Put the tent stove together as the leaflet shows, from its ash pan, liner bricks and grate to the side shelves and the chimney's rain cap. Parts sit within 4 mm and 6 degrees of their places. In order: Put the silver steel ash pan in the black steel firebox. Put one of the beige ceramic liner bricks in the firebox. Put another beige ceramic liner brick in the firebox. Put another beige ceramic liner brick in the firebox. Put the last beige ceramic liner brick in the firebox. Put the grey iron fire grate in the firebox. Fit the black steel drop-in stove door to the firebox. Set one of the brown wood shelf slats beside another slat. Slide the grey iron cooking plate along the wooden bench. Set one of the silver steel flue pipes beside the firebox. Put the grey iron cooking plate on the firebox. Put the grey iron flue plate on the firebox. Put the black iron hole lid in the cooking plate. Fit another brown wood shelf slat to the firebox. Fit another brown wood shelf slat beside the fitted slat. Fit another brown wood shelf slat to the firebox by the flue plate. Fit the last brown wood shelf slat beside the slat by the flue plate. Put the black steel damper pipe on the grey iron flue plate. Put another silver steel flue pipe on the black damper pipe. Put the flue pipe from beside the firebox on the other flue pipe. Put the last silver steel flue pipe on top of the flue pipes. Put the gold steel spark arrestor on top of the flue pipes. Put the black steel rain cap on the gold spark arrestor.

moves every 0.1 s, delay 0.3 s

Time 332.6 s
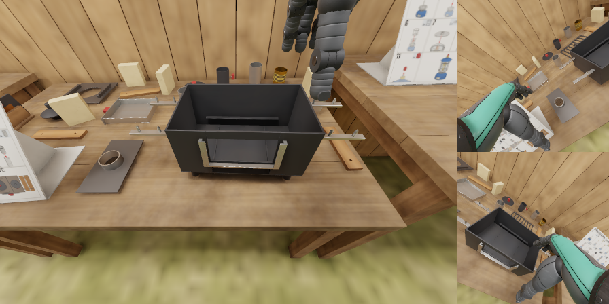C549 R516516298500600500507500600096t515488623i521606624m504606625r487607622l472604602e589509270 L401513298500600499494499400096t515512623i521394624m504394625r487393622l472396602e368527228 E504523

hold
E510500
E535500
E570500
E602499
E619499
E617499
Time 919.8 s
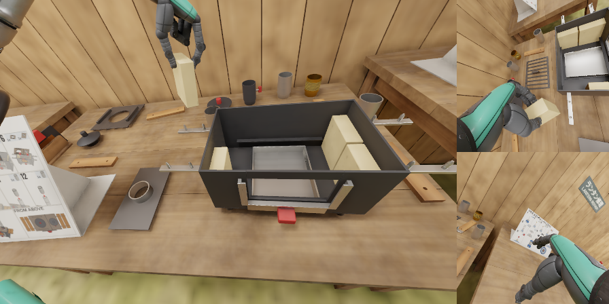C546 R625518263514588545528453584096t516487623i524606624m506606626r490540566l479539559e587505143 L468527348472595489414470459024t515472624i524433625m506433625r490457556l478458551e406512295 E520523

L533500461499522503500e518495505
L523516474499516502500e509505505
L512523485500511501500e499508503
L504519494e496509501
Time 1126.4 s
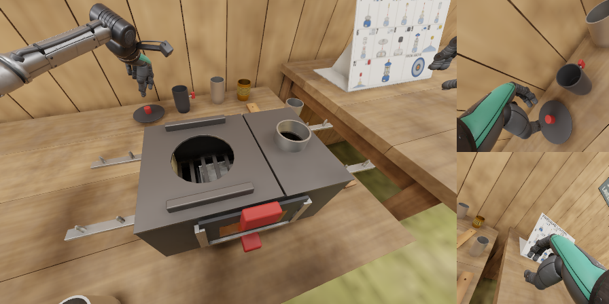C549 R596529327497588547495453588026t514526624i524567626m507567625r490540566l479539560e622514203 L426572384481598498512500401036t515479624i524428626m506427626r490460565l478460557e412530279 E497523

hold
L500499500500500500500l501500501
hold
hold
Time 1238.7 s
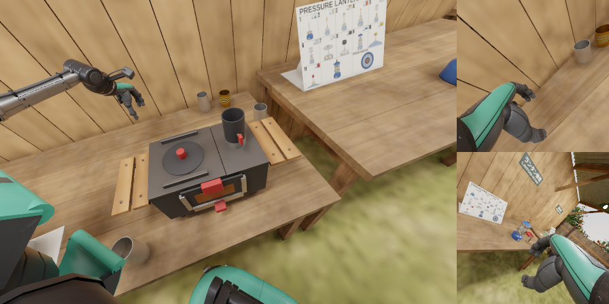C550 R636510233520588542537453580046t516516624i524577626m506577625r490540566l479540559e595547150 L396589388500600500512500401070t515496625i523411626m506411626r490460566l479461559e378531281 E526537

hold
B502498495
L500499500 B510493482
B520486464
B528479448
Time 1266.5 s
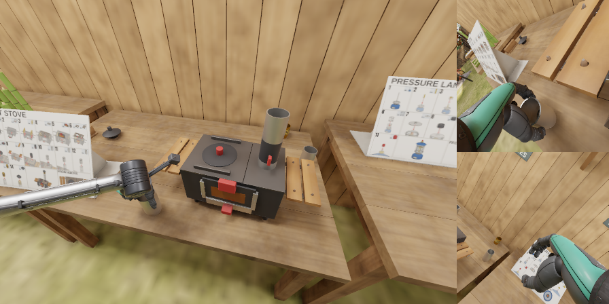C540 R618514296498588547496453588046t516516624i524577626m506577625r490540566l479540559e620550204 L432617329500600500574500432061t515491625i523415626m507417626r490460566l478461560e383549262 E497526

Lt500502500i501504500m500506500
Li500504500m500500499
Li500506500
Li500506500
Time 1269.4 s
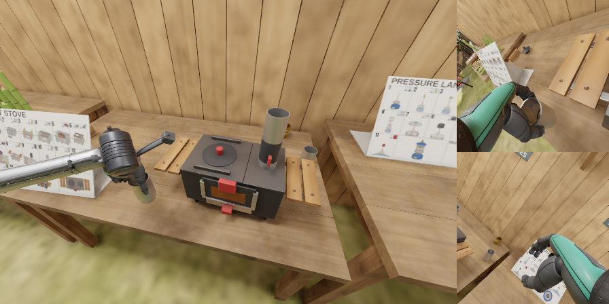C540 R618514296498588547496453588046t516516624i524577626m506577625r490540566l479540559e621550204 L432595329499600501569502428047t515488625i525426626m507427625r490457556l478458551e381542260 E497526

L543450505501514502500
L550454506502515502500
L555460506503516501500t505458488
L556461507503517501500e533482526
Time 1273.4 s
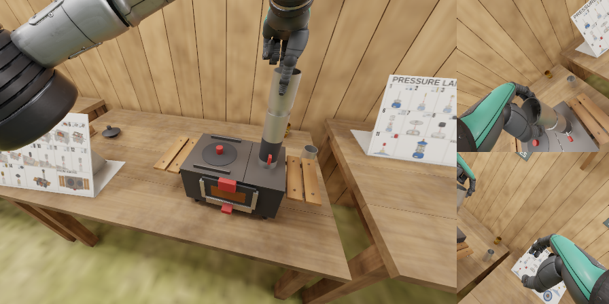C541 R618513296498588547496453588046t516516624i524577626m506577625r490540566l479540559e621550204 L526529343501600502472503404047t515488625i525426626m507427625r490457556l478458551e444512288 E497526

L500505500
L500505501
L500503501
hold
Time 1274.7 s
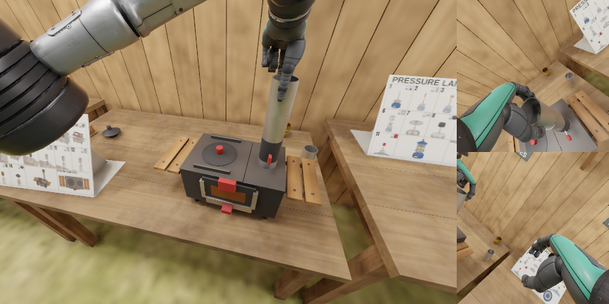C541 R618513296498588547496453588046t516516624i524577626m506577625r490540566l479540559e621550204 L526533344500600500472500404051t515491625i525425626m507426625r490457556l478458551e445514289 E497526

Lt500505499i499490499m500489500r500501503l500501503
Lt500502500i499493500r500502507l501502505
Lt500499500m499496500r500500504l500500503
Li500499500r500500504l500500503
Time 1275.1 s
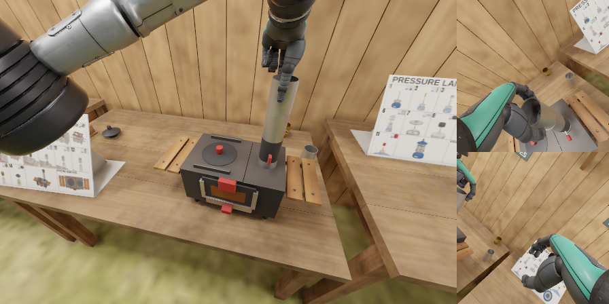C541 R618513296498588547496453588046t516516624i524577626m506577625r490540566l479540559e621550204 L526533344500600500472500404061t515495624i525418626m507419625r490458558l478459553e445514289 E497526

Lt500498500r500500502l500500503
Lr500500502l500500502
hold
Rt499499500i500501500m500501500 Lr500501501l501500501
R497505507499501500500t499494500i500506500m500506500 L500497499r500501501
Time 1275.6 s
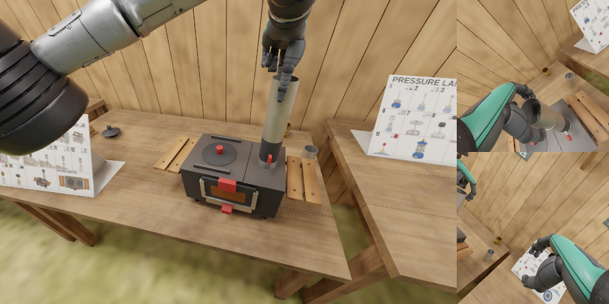C541 R618513296498588547496453588046t516516624i524577626m506577625r490540566l479540559e621550204 L526533344500600500472500404067t515494624i524413625m506413625r490459564l478460558e445514289 E497526

R493514518497501500500t500488500i500512500m500512500 L500493499
R488522530496502500500 L500487500r500500501l500501501
R485528539495503500500 L500481501e505487495
R482533545494504499500t500498500 L500476500e507480493
R481537549493504499500 L500471499e507479491
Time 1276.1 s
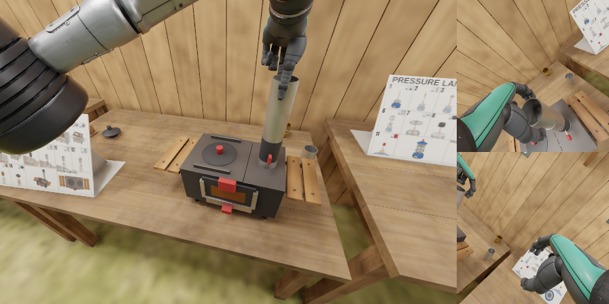C541 R616517301498590544497456590063t515508625i524586626m506586625r490540566l479540559e621549204 L526531344500600500472500404066t515494624i524413625m506413625r490460565l479460559e445514289 E497526

R480539551493504500500 L491472498501499500500
R480539552493505500500 L479475498502499499500
R479539552493505500500 L461485498504497499500
R478539552493504500500 L448495497505496498500
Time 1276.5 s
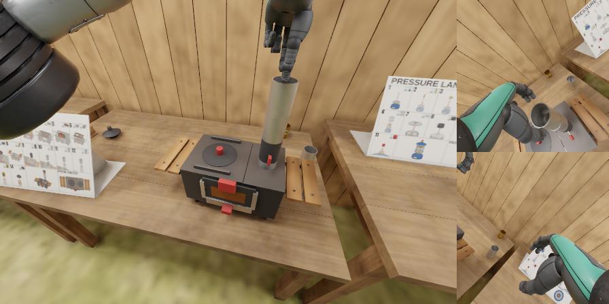C540 R609532320501594535501465593070t515504625i524589626m506589625r490540566l479540559e623544210 L526522344500600500472500404066t515494624i524413625m506413625r490460566l478461560e448508286 E497526

R479538553493504500500 L439504496505496498500
R480538553493505500500 L436509495505496499500e435515492
R480539553493505500500 L435512495506496499500e436515487
R481539552494505500500e483489556 L435513494506496499500e439518481
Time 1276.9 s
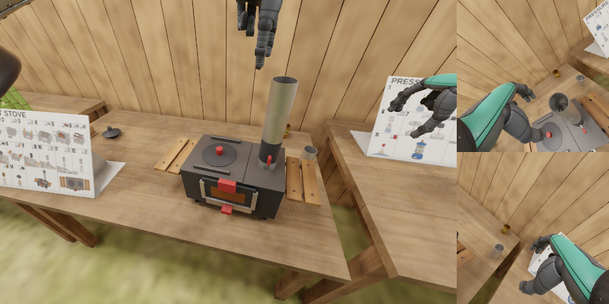C540 R601548340501597525507475597070t515504625i524589626m506589625r490540566l479540559e625535226 L509517343502600506477506403066t515494624i524413625m506413625r490460566l478461560e435507286 E497526

R481539552494504500500e478490555 L435514495505496499500e443521476
R481538551494504500500e472493555 L435512495505495500500e447518471
R482545547494504501500 L435514494506495500500
R484547544495504501500 L436513494506496500500
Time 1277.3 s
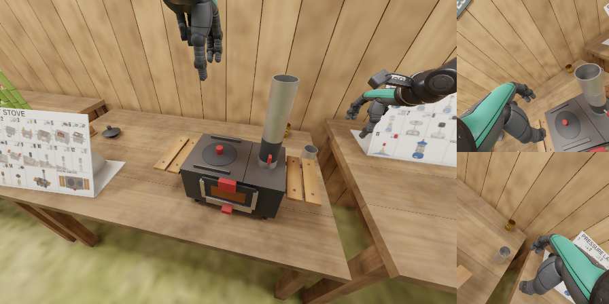C541 R593564361502599514513486598070t515504625i524589626m506589625r490540566l479540559e620531249 L483521341503599515482516403066t515494624i524413625m506413625r490460566l478461560e409513281 E497526

R488549535496504500500 L436513495506496499500
R491547525497503500500 L436512495506496499500
R495542515498503500500 L436513494506495500500
R497536508498502500500e485511513 L436512494506495500500
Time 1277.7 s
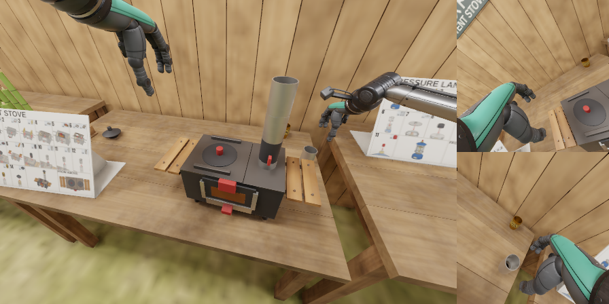C540 R586583380500600504518496598070t515504625i524589626m506589625r490540566l479540559e608531270 L457527340503597524488525404066t515494624i524413625m506413625r490460566l478461560e388522267 E497526

R499524504 L436512495506496500500
R500511502 L436512495506496500500
L437513495506495500500
L438512494506495500500
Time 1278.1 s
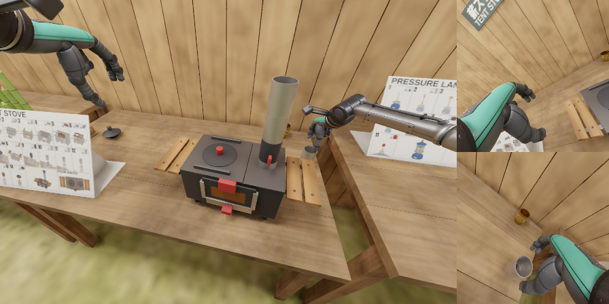C540 R584600386500600500521500598070t515504625i524589626m506589625r490540566l479540559e599537280 L430532338502594533495533406066t515494624i524413625m506413625r490460566l478461560e374530247 E497526

L442511495506496500500
L447510496505497500500
L456509497504497500500
L463508497504497500500e500503480
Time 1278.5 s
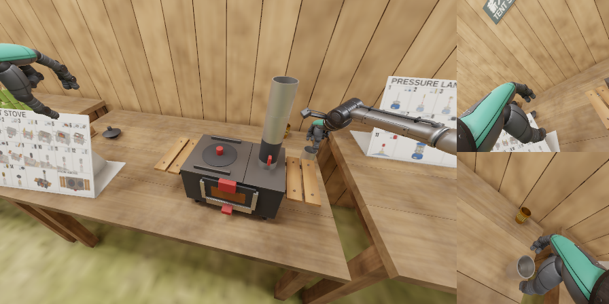C540 R584601386500600500521500598070t515504625i524589626m506589625r490540566l479540559e598538281 L404537336500591541501541409066t515494624i524413625m506413625r490460566l478461560e368532225 E497526

L477505498
L490501499
hold
hold
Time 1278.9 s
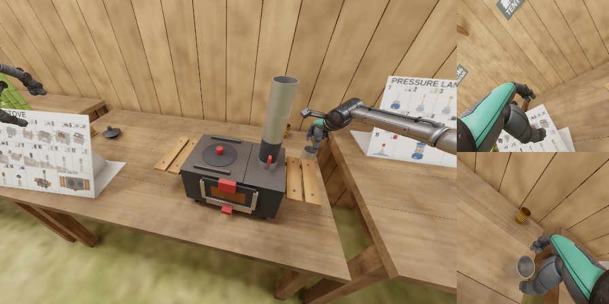C541 R584601386500600500521500598070t515504625i524589626m506589625r490540566l479540559e598537281 L387541335498589546504547412066t515494624i524413625m506413625r490460566l478461560e368532213 E497526

hold
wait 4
R502510501500500501500 L500500499
R503521503
R503528502
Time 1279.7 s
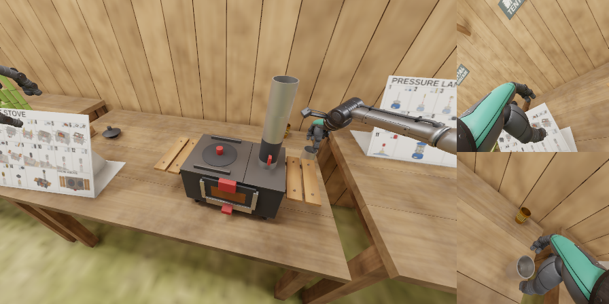C541 R584601386500600500521500598070t515504625i524589626m506589625r490540566l479540559e598537281 L386541335498588547504547412066t515494624i524413625m506413625r490460566l478461560e368533212 E497526

R501527501
R501522500
R500515499
R500507500
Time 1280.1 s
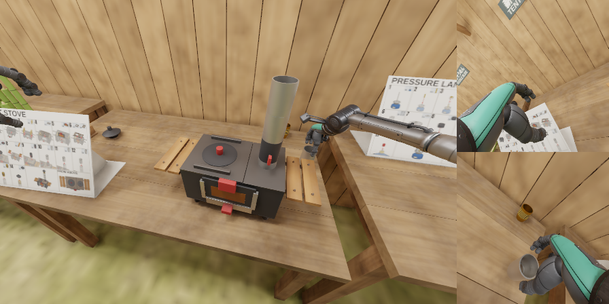C541 R585608387500600500521500598070t515504625i524589626m506589625r490540566l479540559e596541282 L386541335498588547504547412066t515494624i524413625m506413625r490460566l478461560e368533211 E497526

R500503500
hold
hold
Rt500502500i500499500m500497500
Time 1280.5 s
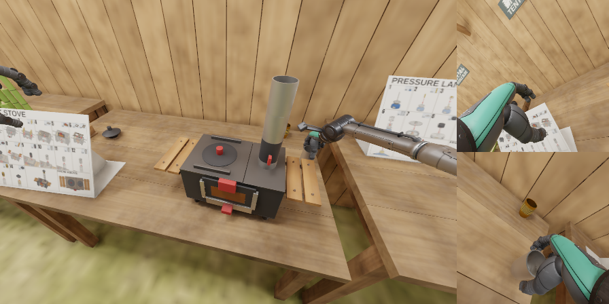C541 R585615387500600500521500598070t515504625i524589626m506589625r490540566l479540559e595544282 L386541335498588547504547412066t515494624i524413625m506413625r490460566l478461560e368533211 E497526

Rt500504500i500497500m500495500
Rt500504500m500495500
Rt500504500i500497500m500495500
Rt500504500i500497500m500495500
Rt500504500m500495500
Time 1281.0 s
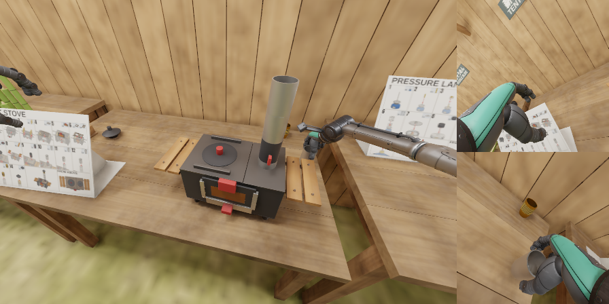C541 R585615387500600500521500598067t515506625i524588626m506587625r490540566l479540559e595544282 L386541335498588547504547412066t515494624i524413625m506413625r490460566l478461560e368533211 E497526

Rt500504500i500497500m500495500
Rt500504500i500496500m500495500
Rt500504500m500498500
Rt500499500i500496500m500501500
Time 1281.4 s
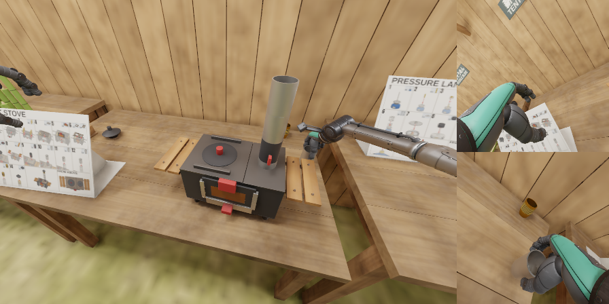C541 R585615387500600500521500598057t515511625i524585626m506581625r490540566l479540559e595544282 L386541335498588547504547412066t515494624i524413625m506413625r490460566l478461560e368533211 E497526

Ri500495500
Ri500495500
Ri500494500m500499500
Rt500507499i500496499m500496499
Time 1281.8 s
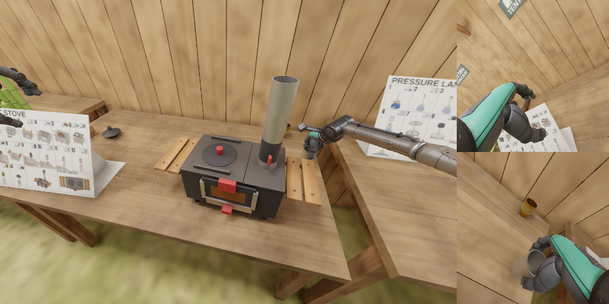C541 R585615387500600500521500598053t515512625i524580626m506579626r490540566l479540559e595544282 L386541335498588547504547412066t515494624i524413625m506413625r490460566l478461560e368533211 E497526

Rt501523496i499490497m500489497r500500498l500500498
Rt503537491i498483496m499484495r500500497
Rt503540489i498480496m499482495r500500497l500500497
Rt503540488i498478495m499480494r500500497
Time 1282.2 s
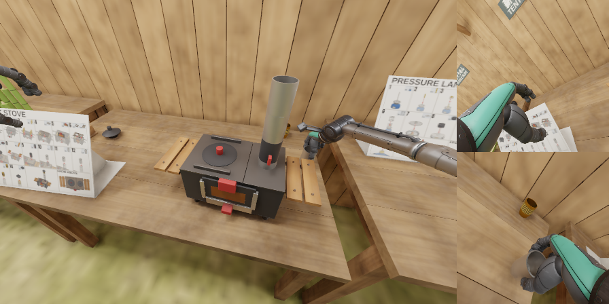C541 R585615387500600500521500598051t515511625i524576626m506578625r490540566l479540559e595544282 L386541335498588547504547412066t515494624i524413625m506413625r490460566l478461560e368533211 E497526

Rr500500497l501501498
Rt504540488r500500497l501501498
Rr500500497l500501498
hold
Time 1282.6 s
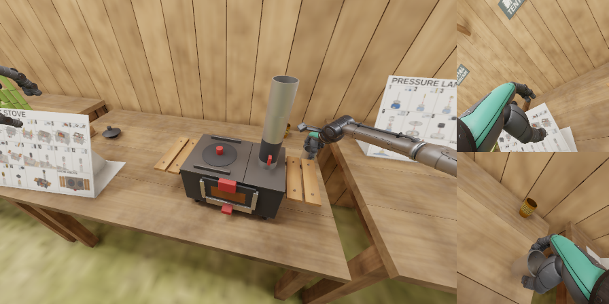C541 R585615387500600500521500598046t515515624i524575625m506577625r490540563l479540556e595544282 L386541335498588547504547412066t515494624i524413625m506413625r490460566l478461560e368533211 E497526

Rr500501497l500500498
R500498500
Rl500501498
R500496499
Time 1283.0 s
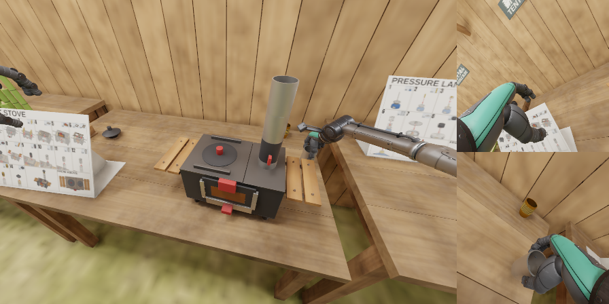C541 R585615387500600500521500598046t515515624i524575625m506577625r490540559l479541554e595544282 L386541335498588547504547412066t515494624i524413625m506413625r490460566l478461560e368533211 E497526

R500493499r499501499l500501499
R500486500e502491499
R500479500
R500472500r500502499
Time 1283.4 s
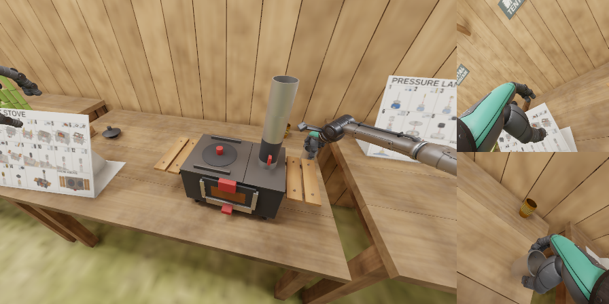C541 R585614387500600500521500598046t515515624i524575625m506577625r490541557l478542552e595544282 L386541335498588547504547412066t515494624i524413625m506413625r490460566l478461560e368533211 E497526

R500468499500499500500
R500460500501498500500
R500452500501497500500
R500443500501496500500e506479495
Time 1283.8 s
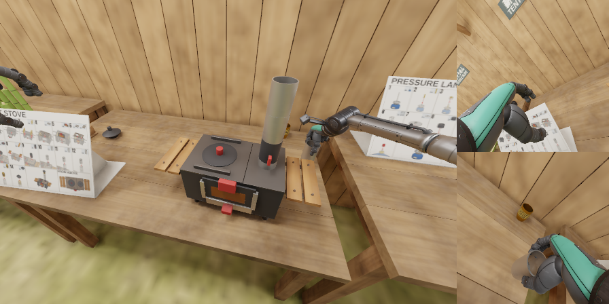C540 R585606387500600500521500598046t515515624i524575625m506577625r490543556l478542551e596540282 L386541335498588547504547412066t515494624i524413625m506413625r490460566l478461560e368533211 E497526

R500437500501496500500e504477495
R500434500501496500500e501477497
R500434499501497500500e499478498
R499434499502496500500e497478499
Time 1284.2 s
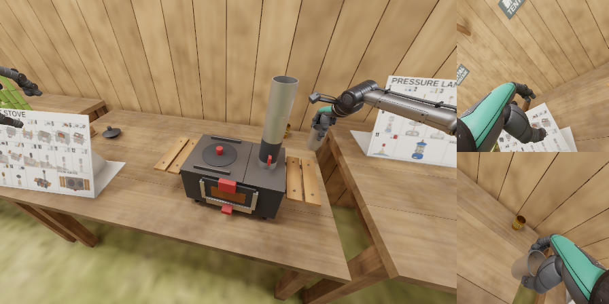C541 R585585387500600502517498599046t515515624i524575625m506577625r490543556l478542551e599534279 L386541335498588547504547412066t515494624i524413625m506413625r490460566l478461560e368533211 E497526

R498434499502496500500
R495434496501496500500
R490437492501496499500
R482440485502495499500
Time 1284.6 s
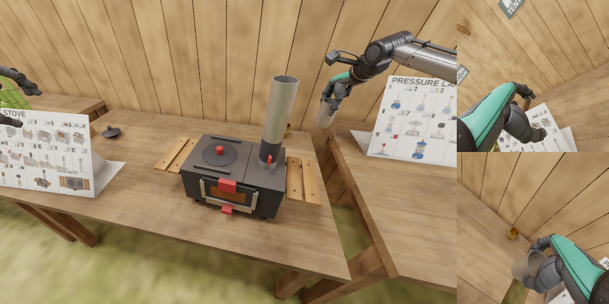C541 R585558387500600504511496599046t515515624i524575625m506577625r490543556l478542551e600525278 L386541335498588547504547412066t515494624i524413625m506413625r490460566l478461560e368533211 E497526

R474445479502495500500e500479492
R466453472502494500500e505482487
R460460468503493500500e507486487
R456467464503492501500e508490488
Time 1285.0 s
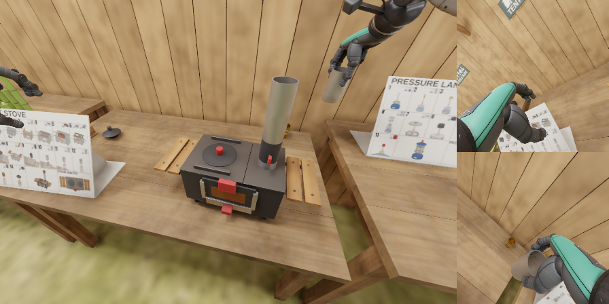C540 R579533383500600507505493600046t515515624i524575625m506577625r490543556l478542551e597516278 L386541335498588547504547412066t515494624i524413625m506413625r490460566l478461560e368533211 E497526

R454472463502492501500e506491489
R453474462502492501500e504491491
R453475462503492501500e501489493
R453476462503492501500
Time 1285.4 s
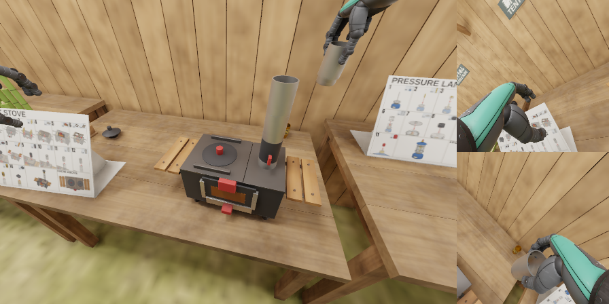C541 R563517369499599511495489599046t515515624i524575625m506577625r490543556l478542551e600510273 L386541335498588547504547412066t515494624i524413625m506413625r490460566l478461560e368533211 E497526

R454478463502493501500t505540487i497478494m500481494
R457481466502493501500
R462488470502494501500
R470499475502495501500
